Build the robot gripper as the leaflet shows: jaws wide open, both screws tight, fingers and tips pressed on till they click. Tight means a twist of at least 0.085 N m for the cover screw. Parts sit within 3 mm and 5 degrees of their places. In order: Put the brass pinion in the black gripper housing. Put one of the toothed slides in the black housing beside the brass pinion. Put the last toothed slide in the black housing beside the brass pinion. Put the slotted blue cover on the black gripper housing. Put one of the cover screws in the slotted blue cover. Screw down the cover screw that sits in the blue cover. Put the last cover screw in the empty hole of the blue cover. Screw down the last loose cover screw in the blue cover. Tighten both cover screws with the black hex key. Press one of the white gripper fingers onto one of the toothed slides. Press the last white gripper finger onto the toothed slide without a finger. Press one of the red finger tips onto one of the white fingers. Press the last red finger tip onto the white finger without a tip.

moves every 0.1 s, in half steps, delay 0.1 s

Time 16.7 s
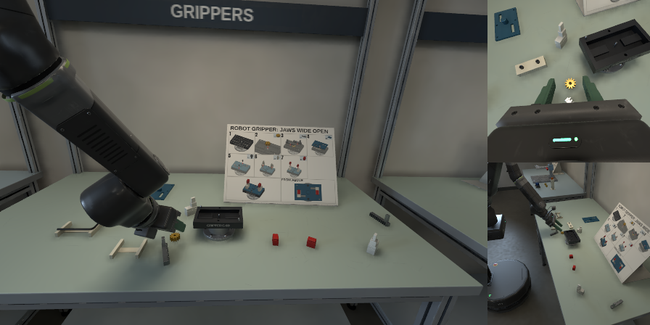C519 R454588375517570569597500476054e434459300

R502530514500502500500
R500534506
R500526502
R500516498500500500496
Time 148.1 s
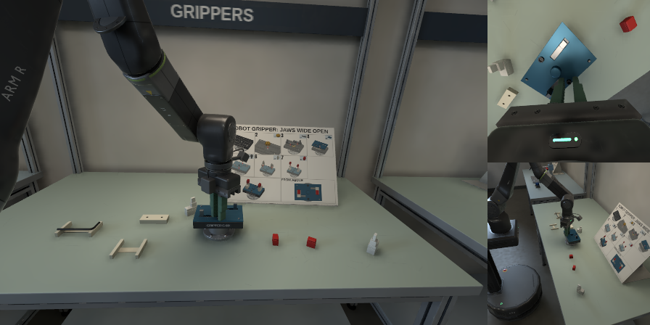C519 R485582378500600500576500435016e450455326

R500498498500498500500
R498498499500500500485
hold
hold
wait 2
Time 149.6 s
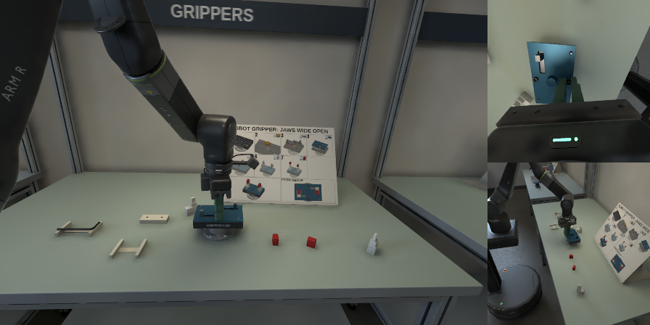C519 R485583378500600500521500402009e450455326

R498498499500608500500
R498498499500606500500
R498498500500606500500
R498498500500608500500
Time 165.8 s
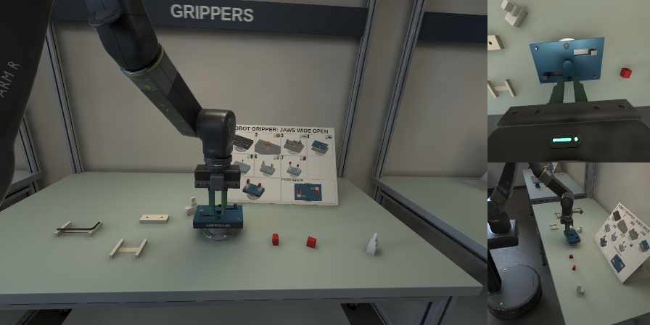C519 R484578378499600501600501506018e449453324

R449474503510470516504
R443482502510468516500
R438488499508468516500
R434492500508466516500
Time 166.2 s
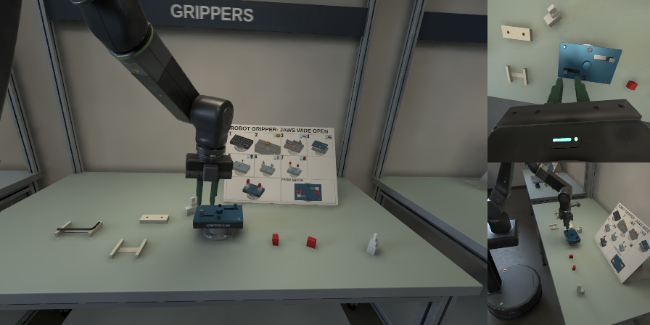C519 R474572378487599506596510527022e446449318

R432494501510466516503
R432494499510468516500
R432496499508468516504
R432498499511468518500
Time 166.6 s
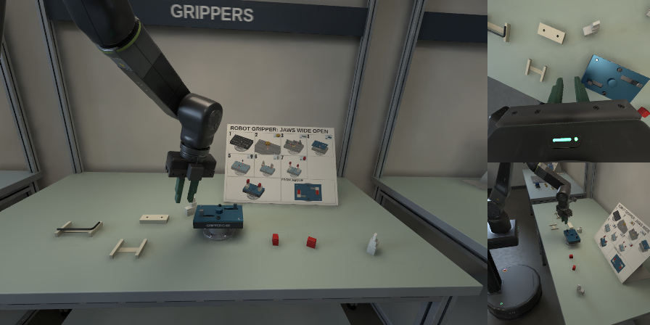C519 R460571379474596508584519552022e443448317

R432500499511468518500
R430502499511468518500
R430504499513468517500
R429504497513470517500
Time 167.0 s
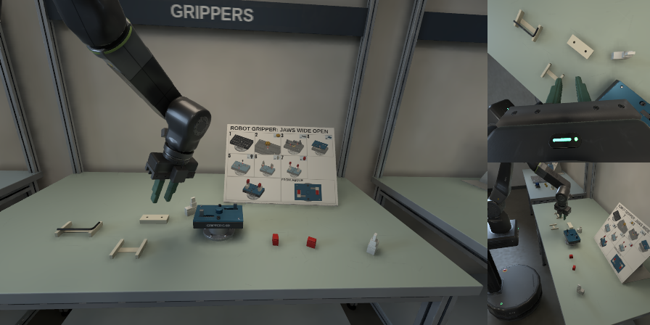C519 R444571379460591507565524572026e441448318

R429504497513470517504
R429506497515470519500
R429508497515470519500
R429510497515472519500
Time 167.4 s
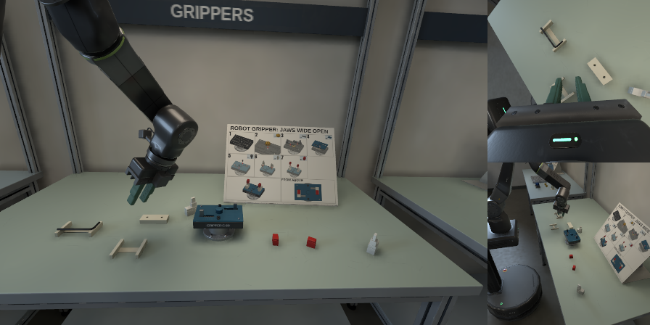C519 R429573378447584505543522587026e438450321

R427512498516472521500
R429514497516472521500
R430516499516474521500
R430522499518474522500
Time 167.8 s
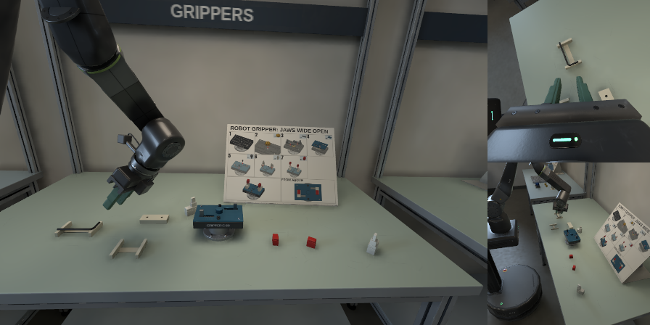C519 R413576378434575501520517597030e435453327

R431526497518476522500
R441530496518480520500
R454532497515484519500
R470526497510490514500
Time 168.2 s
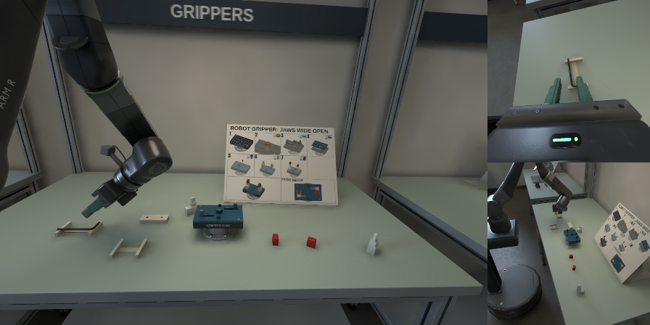C519 R398581378423564497500505600030e432460337

R485518498504496509500
R493510498503500505500
hold
R500500498
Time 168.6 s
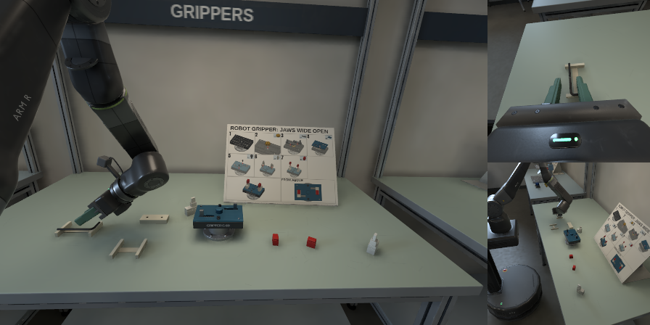C519 R394586378418558496495500600030e432466342

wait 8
R502500500
hold
hold
R500498498500498500500
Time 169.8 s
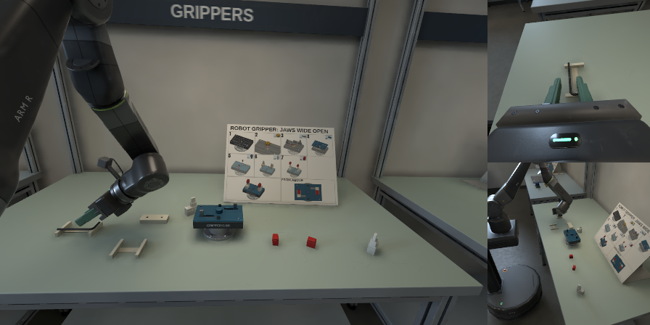C519 R394586378418558497496500600030e433466343

hold
R498502499500500500494
R491510498
R483518498500500500490
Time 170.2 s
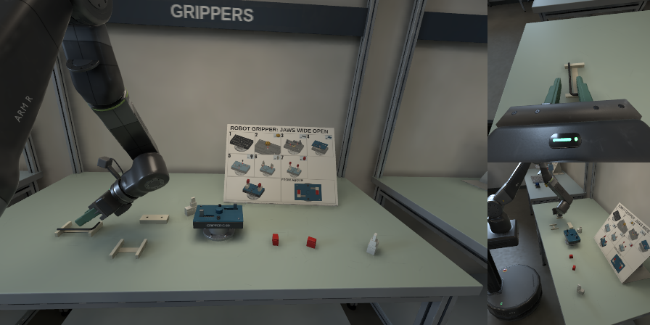C519 R394587378418558496495500600030e432466343

R485530500
R492536500500500502500
R496528499
R500518498
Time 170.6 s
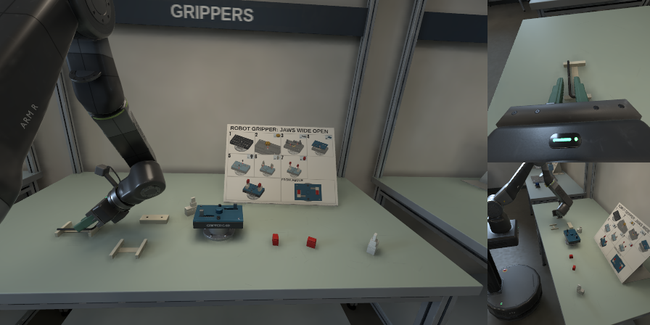C519 R391593378418557496495500600020e431471347

hold
R500502498
R500498498500500500480
hold
hold
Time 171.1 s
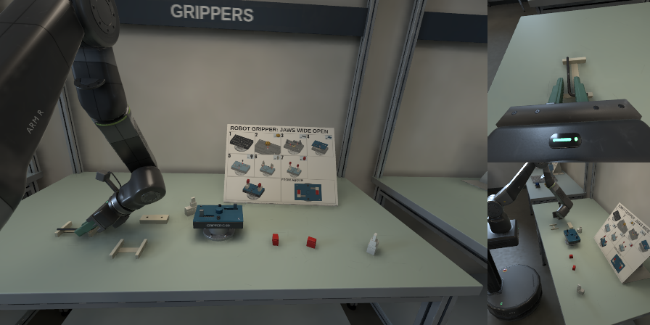C519 R391595378418557496495500600020e431473349

R500500498
hold
hold
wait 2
R500488498
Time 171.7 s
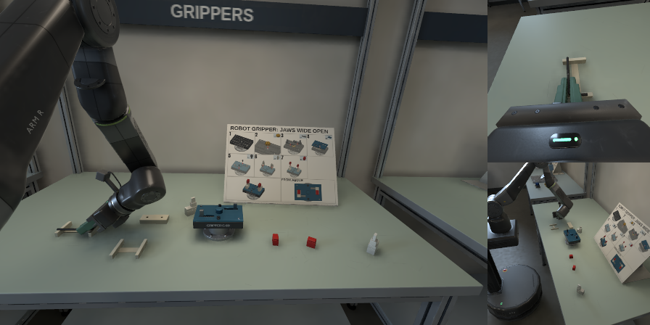C519 R391595378418557496495500600005e431473349

R501476498501498498500
R503454497506496492500
R510436498511492485500
R520430497513488478500
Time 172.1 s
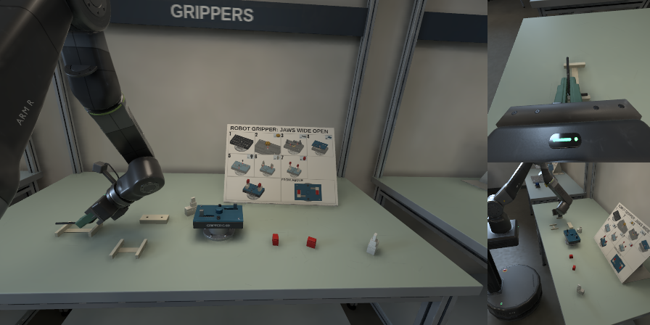C519 R391588378420560496493497600005e430468345

R532432498516486473500
R543440497515488469500
R549446498514490467500
R553452499514492465500
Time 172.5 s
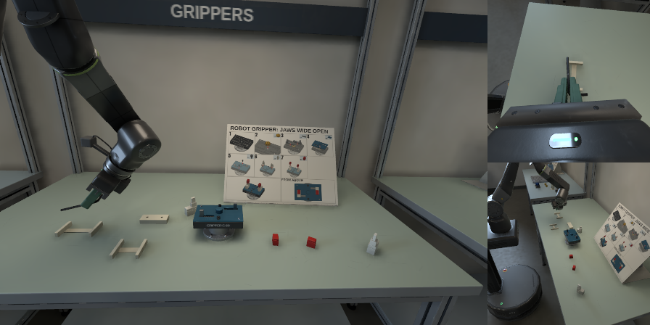C519 R399574378435576497482489598005e428454328

R560456499514494465500
R564462498514496465500
R567464497513498464500
R570466499513498464500
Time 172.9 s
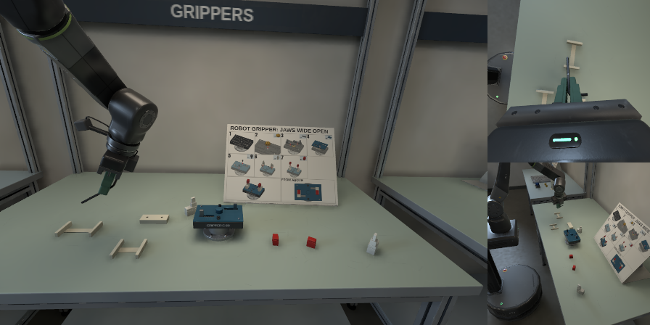C519 R413565378456590504475484595005e427445314

R572468498511498464500
R576470499511500464500
R580472498511500464500
R582474498511500464500
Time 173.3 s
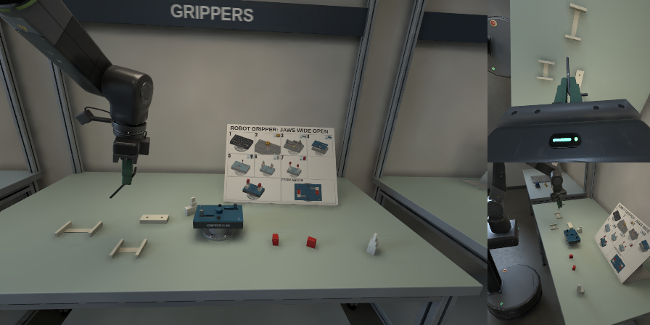C519 R429558378481597513469482593005e427440302

R584478497511502462500
R586480499511502462500
R588480498509500463500
R594484497507500463500
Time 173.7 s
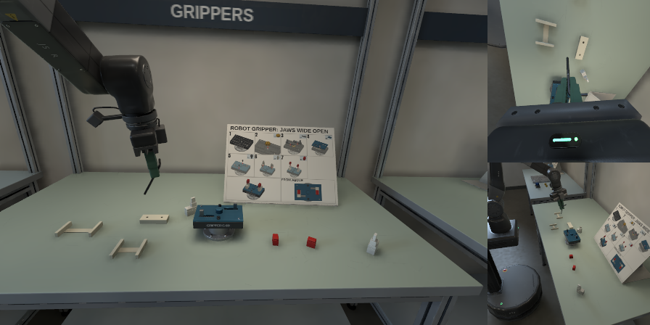C519 R447553378508597521465483592005e428438296

R598488496507500461500
R602494497507500461500
R604502496505498462500
R604520494501492463500
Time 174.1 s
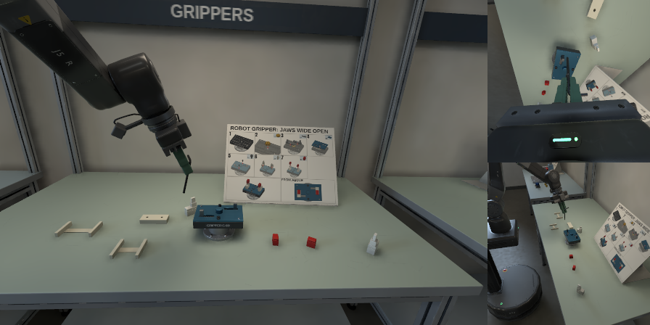C519 R469550378534590526460488591005e430438295

R594538495496488468500
R557550496495490479500
R522552497495494489500
R503538497
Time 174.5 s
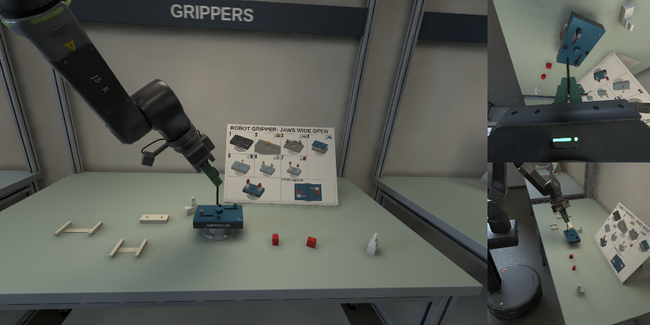C519 R485559378549583527453499588005e436441304

R499522496
R499510496
hold
hold
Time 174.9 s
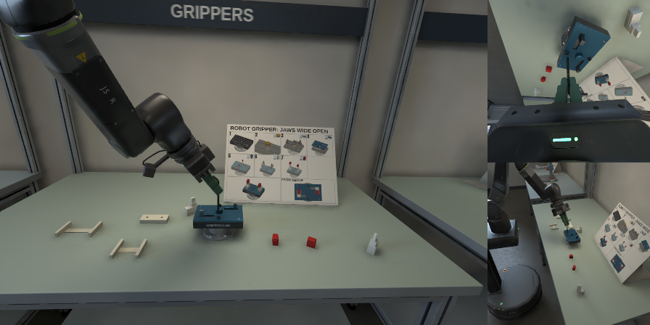C519 R485563378550582527452500588005e438443309

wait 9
R501500498
hold
R500502498
R500504498
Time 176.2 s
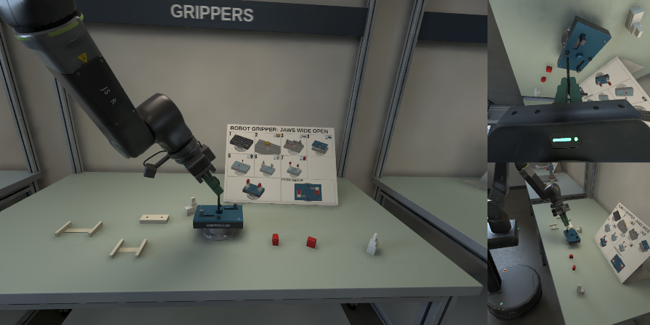C519 R485563378550582527452500588005e438443309

R500508498
R500510498
R498510499
R498510499500498502500
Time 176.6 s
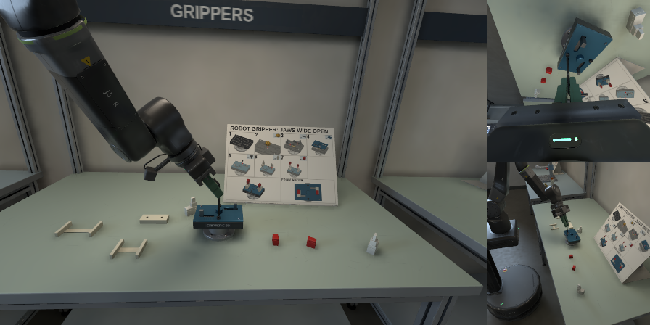C519 R485565378550582527452500588005e439444311

R500510498
R501506498500500500500
R500498498
hold
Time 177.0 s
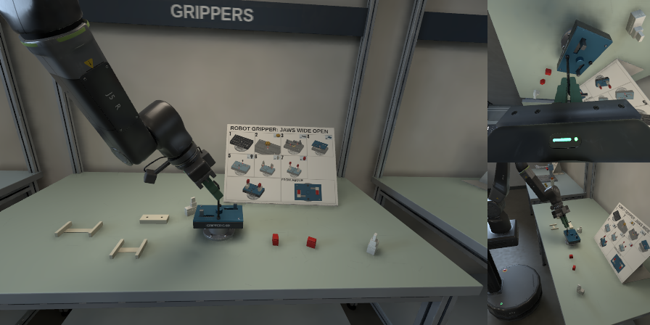C519 R485567378549582528452500587005e440445312

hold
hold
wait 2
R500498498500516500500
R500498498500528500500
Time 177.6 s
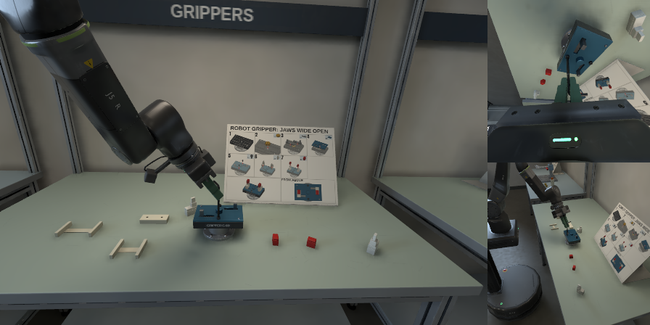C519 R485567378549583527452500588005e439445312

R498500500500520500500
R500500498
hold
hold
R500498498500516498500
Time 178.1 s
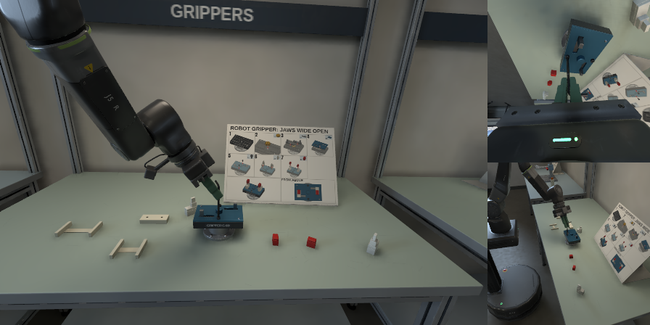C519 R485567378552583520464500593005e438446314

R500498498500530498500
R498500500500520500500
R500500498500506500500
hold
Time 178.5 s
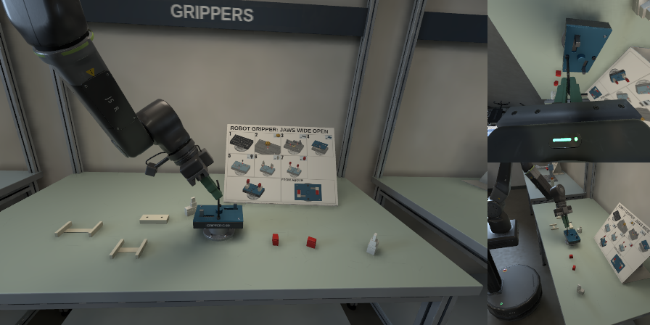C519 R485567378555582513477500597005e436447317

hold
R500498498500516500500
R500498498500530500500
R500500500500520500500
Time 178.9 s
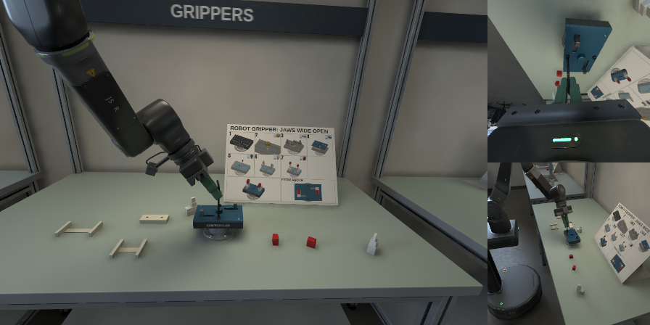C519 R485566378556583510482500598005e436447317

R500498498500506500500
hold
hold
R500498498500516500500
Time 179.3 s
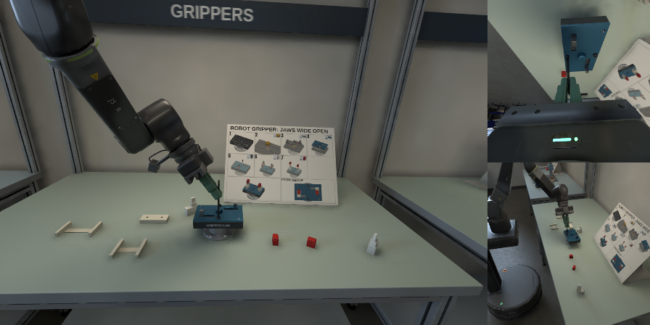C519 R485567378556583505491500600005e435448319

R500498498500530500500
R500500500500520500500
hold
hold
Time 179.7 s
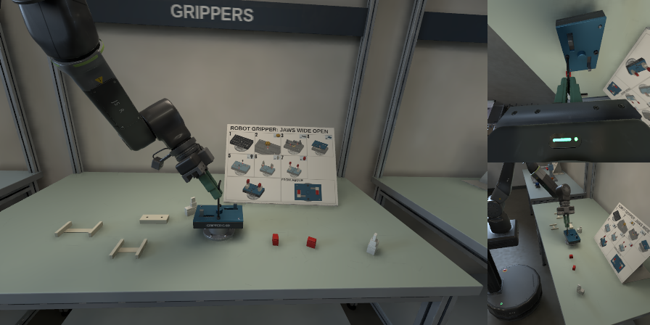C519 R485567378556583497505501600005e435450322

R500498498502516500500
R500500498500530500500
R498500499500520500500
hold
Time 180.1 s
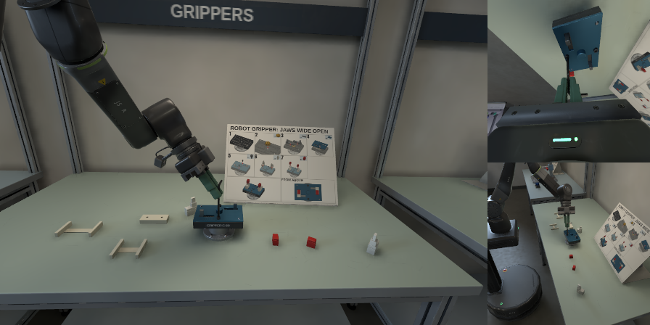C519 R485567378555583491516500599005e435451324

R500500498502500500500
hold
R500498498500504500500
R500498498500516500500
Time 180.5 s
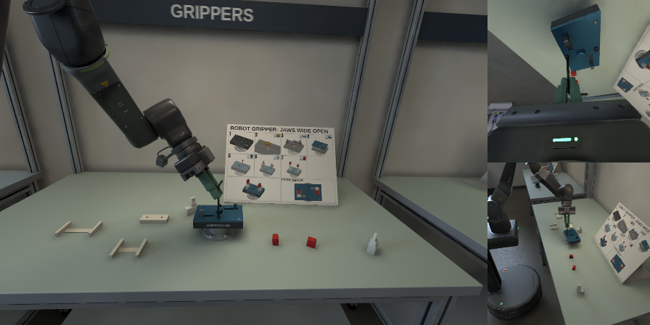C519 R485567378556582489519500598005e435451325

R500500498500526500500
R500500498500520500500
hold
hold
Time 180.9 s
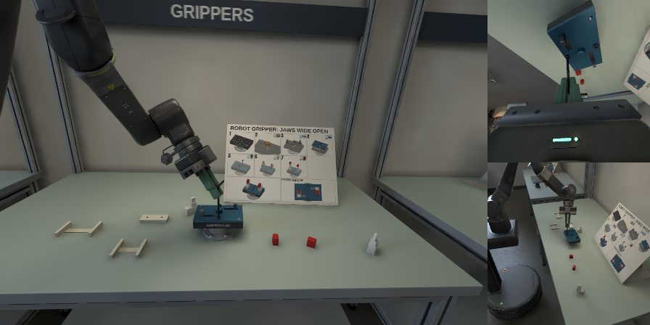C519 R485567378554582481532501595005e435453327

R500498498502516500500
R500498500500528500500
R500500500500520500500
R500500498
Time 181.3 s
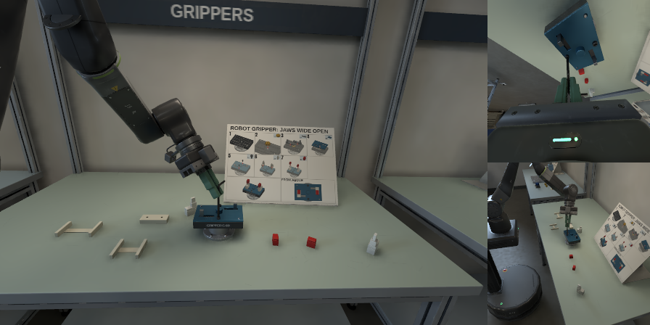C519 R485566378551582476543500590005e435455329

hold
hold
R500488498
R500478498
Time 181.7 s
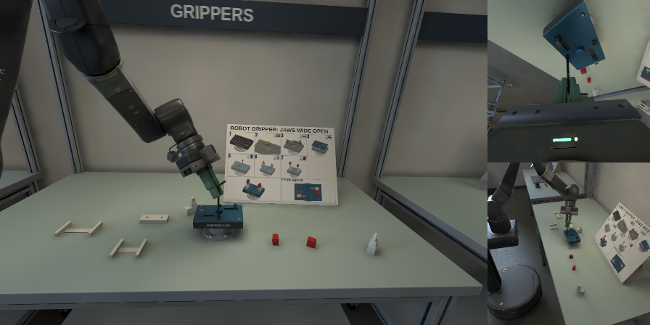C519 R485566378551582474545500589005e435455330

R500476498
R500482498
hold
R500496498
